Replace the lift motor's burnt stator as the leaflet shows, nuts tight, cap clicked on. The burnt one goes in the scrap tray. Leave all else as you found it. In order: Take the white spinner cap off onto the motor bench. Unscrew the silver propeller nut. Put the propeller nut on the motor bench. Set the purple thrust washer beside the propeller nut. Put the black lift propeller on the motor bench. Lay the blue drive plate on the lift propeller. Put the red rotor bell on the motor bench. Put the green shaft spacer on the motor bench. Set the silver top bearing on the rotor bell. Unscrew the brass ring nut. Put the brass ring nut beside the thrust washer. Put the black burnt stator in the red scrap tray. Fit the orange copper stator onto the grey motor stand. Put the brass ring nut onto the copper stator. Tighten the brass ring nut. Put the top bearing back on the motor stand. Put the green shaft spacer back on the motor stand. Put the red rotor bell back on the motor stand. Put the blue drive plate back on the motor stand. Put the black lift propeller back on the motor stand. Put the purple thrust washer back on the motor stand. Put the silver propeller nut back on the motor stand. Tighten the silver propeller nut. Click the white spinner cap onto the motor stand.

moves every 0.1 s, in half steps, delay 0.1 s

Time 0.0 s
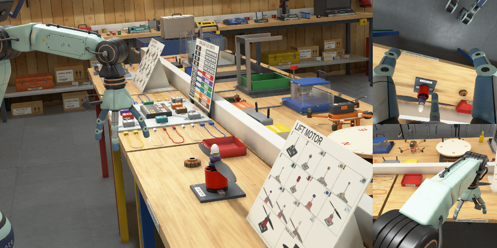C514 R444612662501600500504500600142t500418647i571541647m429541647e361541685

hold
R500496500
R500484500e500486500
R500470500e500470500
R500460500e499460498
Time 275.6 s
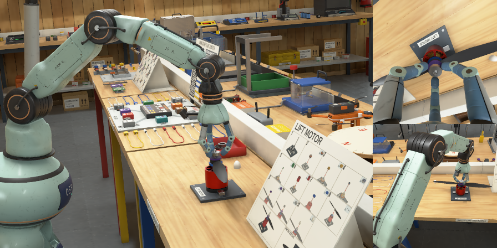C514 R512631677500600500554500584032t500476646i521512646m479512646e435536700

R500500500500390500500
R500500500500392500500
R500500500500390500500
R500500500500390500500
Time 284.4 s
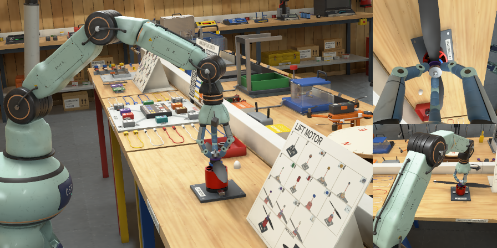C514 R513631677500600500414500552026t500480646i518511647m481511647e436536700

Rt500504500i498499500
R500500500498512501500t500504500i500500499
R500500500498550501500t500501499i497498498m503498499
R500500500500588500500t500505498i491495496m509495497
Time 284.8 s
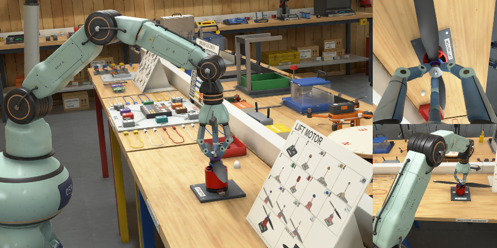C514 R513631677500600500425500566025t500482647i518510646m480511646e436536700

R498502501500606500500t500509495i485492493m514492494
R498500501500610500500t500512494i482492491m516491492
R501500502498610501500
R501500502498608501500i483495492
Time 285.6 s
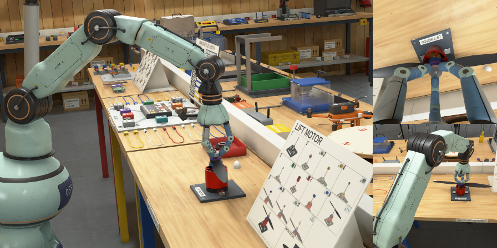C514 R512631677500600500564500577020t500483646i517507646m483510646e435536700

R503500501499608498500i482496492m514491492
R502500499498608501500
R504500499500610500500
R504500499499610498500
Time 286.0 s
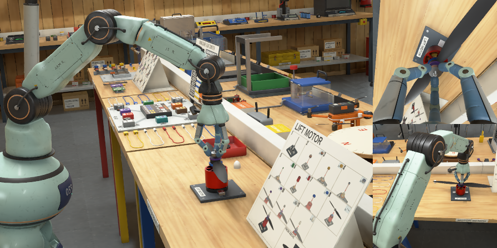C514 R512631677500600500600500495020t500483646i516507646m483509645e436536701

R504500499497610499500i482497493
R504500499498610501500
R503500497500608500500
R503500497500610500500
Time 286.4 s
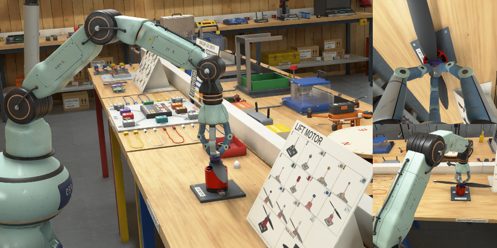C514 R513631678500600500564500423020t500483646i516508646m482509646e436536701

R501500496500610500500
R501500496497610499500
R501500496498610501500
R499500496498610501500
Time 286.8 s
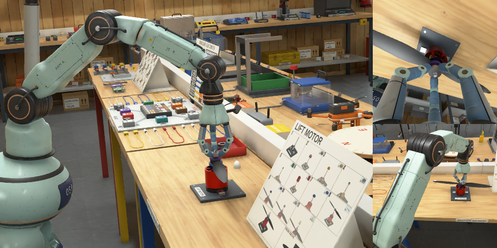C514 R513631678500600500487500401020t500483646i515508646m482509646e436536701

R499500496500612500500
R499500498500610500500
R499500498498608501500
R499500498498608501500
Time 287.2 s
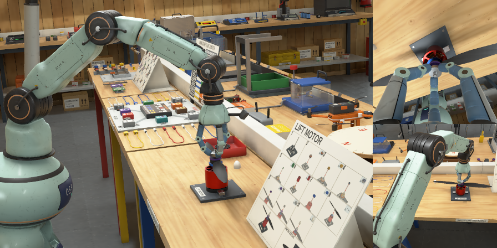C514 R513631677500600500424500435020t500483646i515508646m481509646e436536700

R497500499500610500500
R497500499500602500500
R498500501500562500500
R498500501500522500500
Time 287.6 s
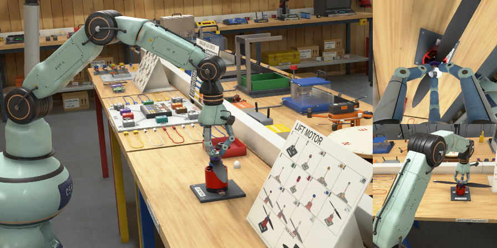C514 R513631677500600500400500508020t500483645i515508646m481509646e436536700

Ri483497492m516492492
hold
Rt500508496i488497494m513494494
R501500502500494500500t500503499i496499498m504498498
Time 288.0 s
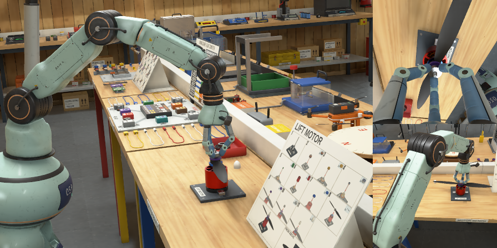C514 R513631677500600500400500510020t500483645i515509646m481509646e436536700

R501500502500492500500t500499500i501500500m499501500
R498500501500492500500t500497500i503501500m497502500
R498500501500484500500t500496500i503501500m497502500
R501500502500448500500
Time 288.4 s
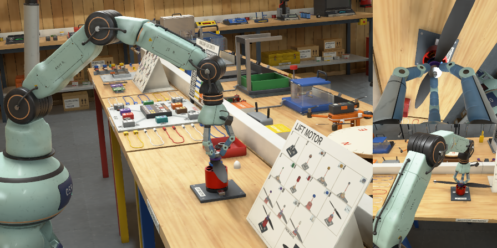C514 R513631677500600500400500502026t500480646i518509646m479510646e436536700

R501500502500412500500m501500500
R500500500500394500500t500499500i502502500
R500500500502392499500t500498500i502502500m501500500
R500500500502390499500
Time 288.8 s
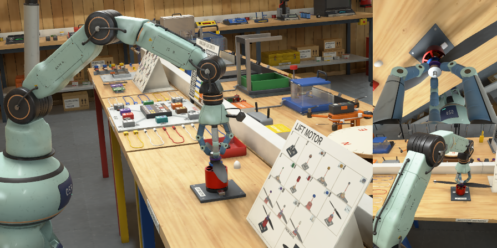C514 R513631677500600500425500434029t500478646i520511646m479510646e436536701

R500500500500392500500t500498501m500501501
R500498500500392500500
R501500502500390500500
R500500500500390500500m500501500
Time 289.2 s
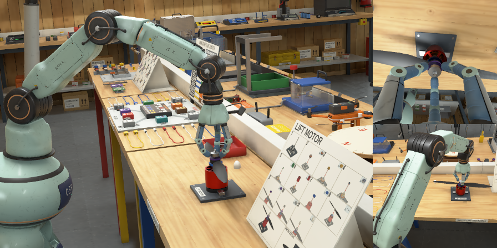C514 R513631677500600500488500401032t500476647i521512646m479511647e436536701

R498500501501392502500
R498500501503392501500
R500500500502392499500
R499500498500392500500
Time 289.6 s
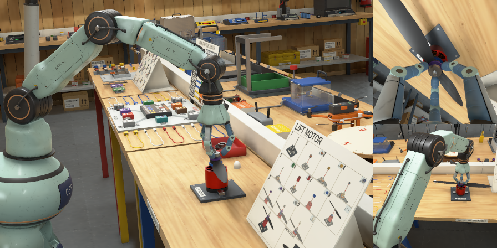C514 R513631677500600500564500424032t500476647i521512646m479512647e436536701

R499500498500390500500
R500500500500392500500
R500500500500390500500
R500500500501390502500
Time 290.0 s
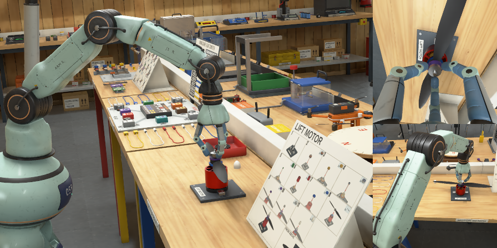C514 R513631677500600500600500506032t500476647i521512646m479512647e435536701

R499500498501390502500
R499500498502392499500
R500500500502392499500
R500500500500392500500
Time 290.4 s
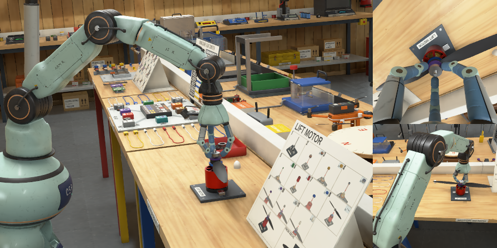C514 R512631677500600500562500578032t500476647i521512646m479512647e435536700

R502500499500392500500
R502500499500390500500
R500500500500392500500
R500500500500394500500
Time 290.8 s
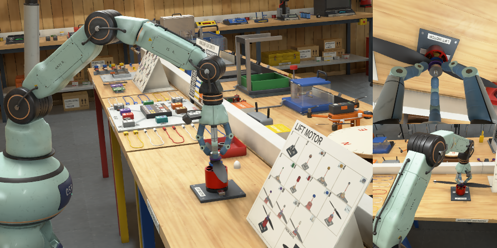C514 R513631677500600500485500599032t500476647i521512646m479512647e436536700

R500500500500392500500
R500500500500390500500
R502500499500400500500
R502500499500438500500
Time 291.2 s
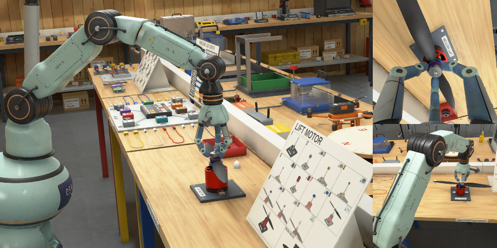C514 R513631677500600500424500565032t500476647i521512646m479512647e436536700

R500500500500478500500
hold
hold
Rt500505500i496498500m504497500
R500500500502504499500
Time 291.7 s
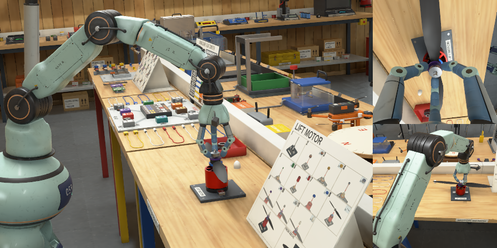C514 R513631677500600500413500549032t500476647i521512646m479512647e436536700

R500500500502506499500t500506500m504497500
R500500500500506500500t500506500i496498500m500500499
R500502500500506500500t500505500i501500500m500500499
R500502500500512500500t500504498i496497498m506496497
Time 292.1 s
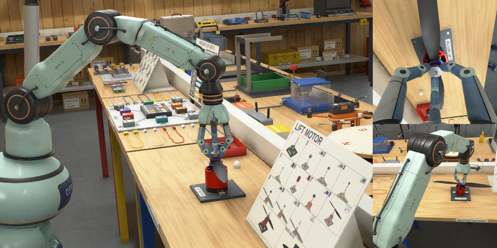C514 R513631677500600500415500552025t500482647i518510647m481511647e436536700

R500502500500544500500t500508495i489493494m514492494
R498500501499578503500t500513493i482490490m520489490
R498500501499594503500t500513493i481491490m518490491
R498500501500596500500t500515492i480491489m519490490
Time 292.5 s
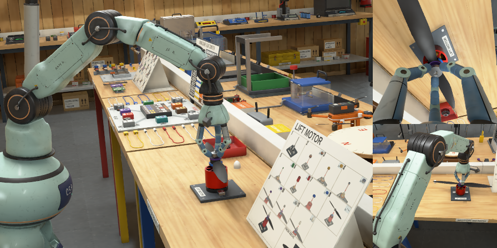C514 R513631677500600500443500582021t500483646i518509646m483509646e436537700

R498498501499598498500t500516491i477490487m520489488
R498498501500596500500t500517491i476489486m521488488
R498498501500598500500
R499498503498596501500
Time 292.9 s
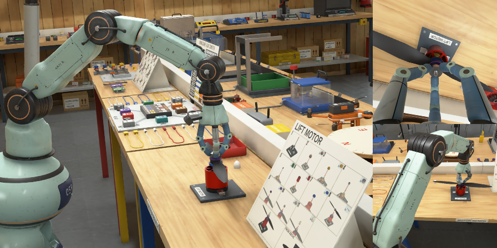C514 R513631677500600500513500599020t500484646i517509646m483509646e436536700

R499498503498598501500
R501500502500598500500
R501498502500598500500
R501498502500596500500m521490488
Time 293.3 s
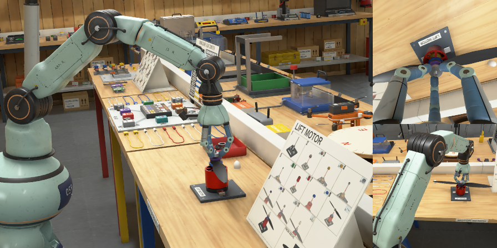C514 R512632677500600500577500564020t500484646i517509646m483509646e436536700

R503498501500598500500
R503498501500598500500
R503498501500598500500
R503498501498594501500
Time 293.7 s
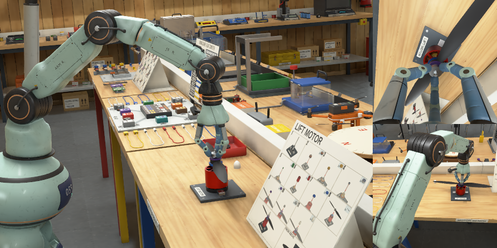C514 R512632677500600500600500505020t500484646i517509646m484509646e436536700

R503498501498584501500
R503500501499570498500
R504500501499564498500
R504500501500564500500
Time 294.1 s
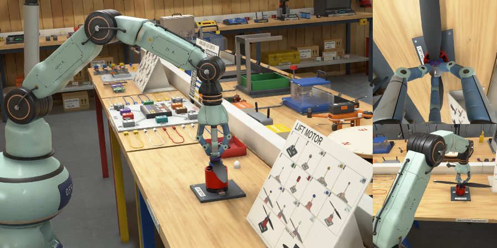C514 R512632677500600500584500446020t500484646i518508646m484510646e436536701

R504500501500562500500i475492486
R504500501500562500500i474494486m518485488
R502500499500564500500i475497487m518483488
R502500499499560498500i475500488m517480488
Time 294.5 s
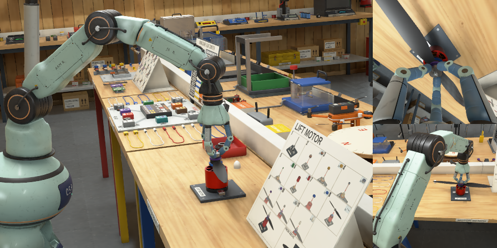C514 R512632678499600501544501410019t500484645i517503645m487515646e436536701

R501500497499536498500i475502488m515477487
R501500497500512500500t501516492i475503489m514475488
Rt501516491i474504488m514474487
Rt501516491i474505488m513473487
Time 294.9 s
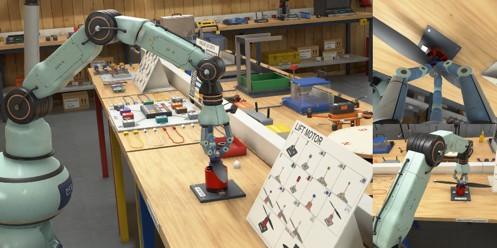C514 R513632678500600500523500403019t500484645i516502644m487516646e436536701

R499500498500504500500t501516491i473506488m513473487
R499500498500524500500t501516492i473507488m513472487
R501500497500546500500
R501500497500558500500t501516492m513471486
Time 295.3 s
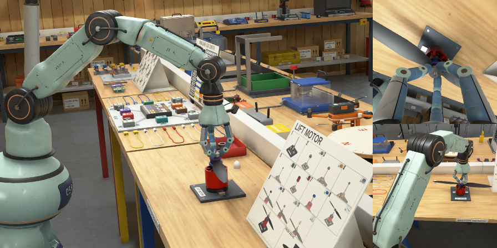C514 R513632678500600500511500401019t500484645i516503645m485515646e436537701

R499500498500558500500
R499500498500538500500t501517491m514470485
Rt501516491i476508490
R492500500500504500500
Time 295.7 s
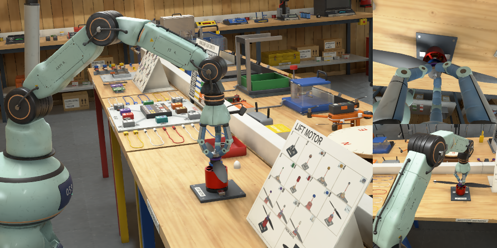C514 R514632677500600500479500402018t500485646i513501644m484516647e436537701

hold
R492500500500506500500
R494500500500524500500
R494500500500546500500
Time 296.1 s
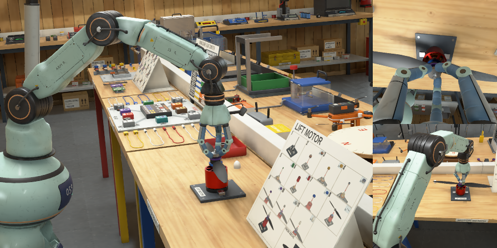C514 R514632677500600500475500403018t500485645i513501644m484517647e436537701

R492500502500560500500t501517491i480505491m515469484
R493500504501558502500
R498500507500538500500t501519490i490494494
Rt501520490i499489498
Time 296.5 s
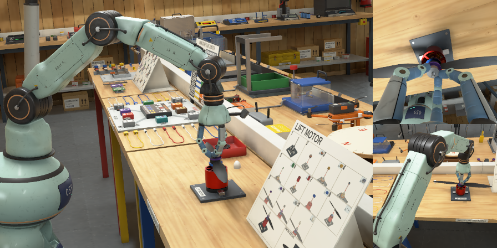C514 R513631677500600500440500420020t500481646i498517639m485511646e436537701

Rt501521489i507487502m515476485
Rt500520490i508486502
R505502503t500516493i505492502m515485489
R505502503t500505498i501497500m504494497
R505500503t500499500i500501500m499501500
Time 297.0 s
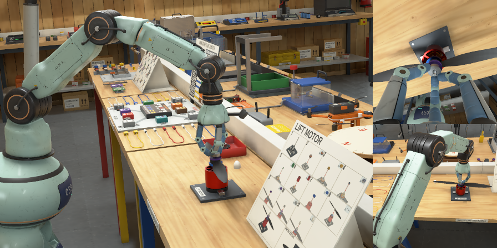C514 R512631677500600500437500422020t500481647i498517639m484510646e436536701

Rt500497500i502502500m497501500
R504496501t500495500i505502500m496501500
R503476501t500490500i519504505m491503500
R501454502t500492500i525500506m491503499
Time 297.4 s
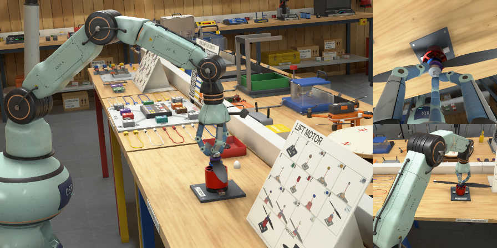C514 R513629677500600500437500422029t500476647i503519640m479513647e435536701

R498450501t500495500i520498506m494502500
R502460506501498502500i512496503m499501500
R513476536501486502500i505496502
R523494568500474500500
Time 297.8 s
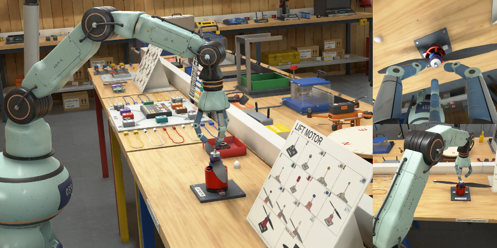C514 R514620680500600500441500419042t500471647i523516646m474515647e434534703

R528502583500468500500i502499501
R528504583500468500500
R532506589502466499500i501500500
R532510591502466499500
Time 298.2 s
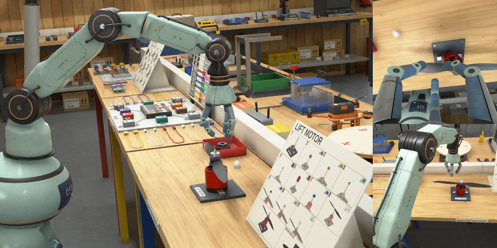C514 R521621699500600500463500407042t500471647i525515647m475515647e438536711

R533520592500466500500
R531528593500466500500
R530540589502464499500
R527552582502464499500
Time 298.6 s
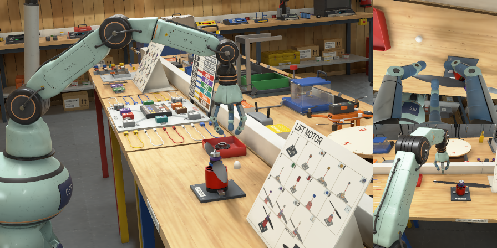C514 R527626717499600500485499401042t500471647i525515647m475515647e442542717

R523568568502466499500
R518578553502466499500
R513576534502466499500
R506568519499470498500
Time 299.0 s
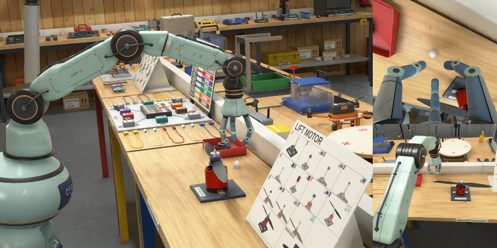C514 R532643731499600500515500401042t500471647i525515647m475515647e450555725

R502554508499484498500
R501538502
R500518500
hold
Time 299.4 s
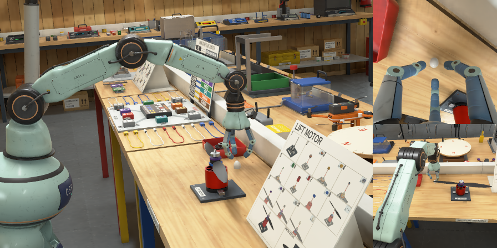C514 R533651732500600500522500402042t500471647i525515647m475515647e451559726

hold
hold
R500520500500498500500
R500540500
R500542500
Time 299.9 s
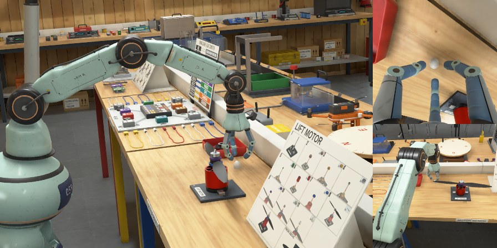C514 R532653732500600500522500403042t500471647i525515647m475515647e452559726

R500530500
R498516501
hold
R500500500
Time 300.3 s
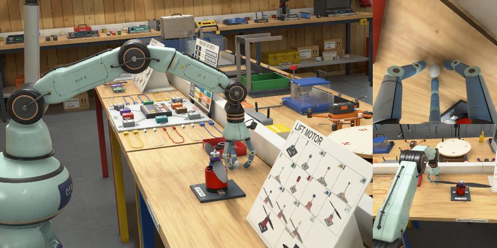C514 R532660732500600500523500403042t500471647i525515647m475515647e453563726

hold
Rt500505500i495497500m504497500
hold
Rt500505500m504497500
Rt500505500i495497500m504498500
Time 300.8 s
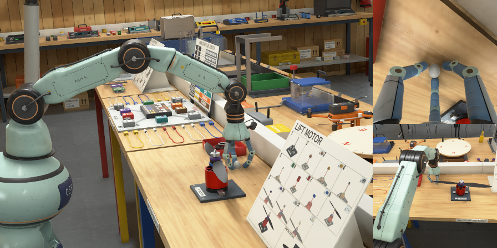C514 R532660732500600500523500403033t500476647i521512647m478512647e453563726

Rt500505500i495497500m504498500
Rt500505500i495497500m504498500
Rt500505500i495497500m504497500
Rt500505500i495497500m504497500
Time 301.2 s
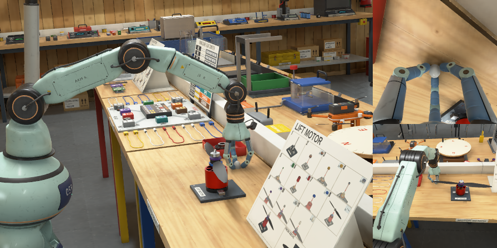C514 R532660732500600500523500403023t500481647i516510647m482510647e453563726

Rt500503500i495497500m504497500
Rt500503498i496497497m504498498
Rt500507496i491494494m509495495
Rt500511494i486492491m514493492
Rt500512495i486492492
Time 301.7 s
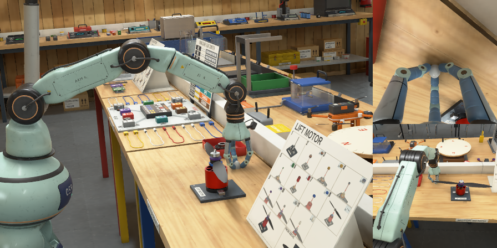C514 R532660732500600500523500403020t500482647i515509647m483509647e453563726

Rt500511495m513493493
hold
hold
R500478500
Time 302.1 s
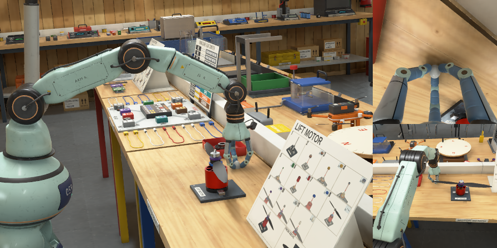C514 R532660732500600500523500403018t500484646i514509646m484509646e453563726

R500452500
R498424494
R496410487
R491406471
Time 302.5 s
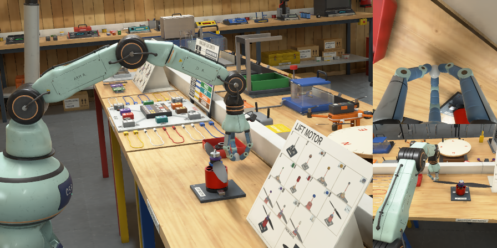C514 R532648731500600500523500403018t500484646i514509646m484509646e450555725

R484410457
R480422441
R476434430
R473450418
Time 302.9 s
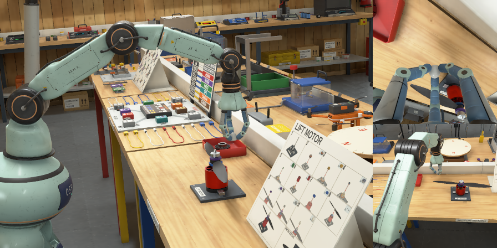C514 R528629721501600500523500403018t500484646i514509646m484509646e443543719

R470460411
R469472407
R469482405
R469490405
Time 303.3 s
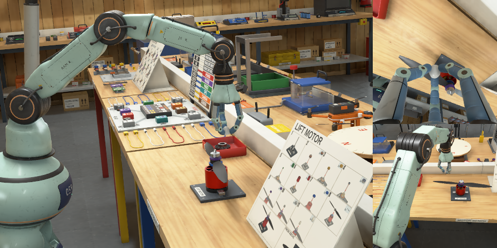C514 R521621701500600500523500403018t500484646i514509646m484509646e437536710

R467496408
R468504409
R474510422
R486518454
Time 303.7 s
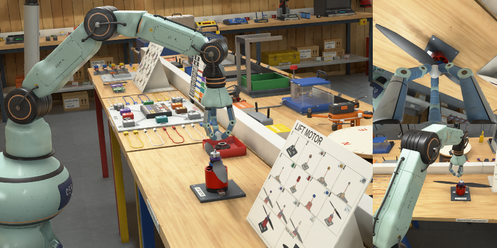C514 R515621683500600500523500403018t500484646i514509646m484509646e434534704

R495522485
R498516501
R501504502500500500500
hold
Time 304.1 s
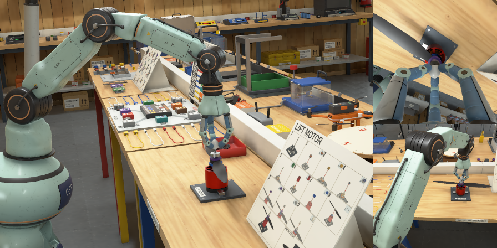C514 R513625678500600500523500403018t500484646i514509646m484509646e434534701

R500500500m514493493
hold
R500502500
R497504499
R497506499
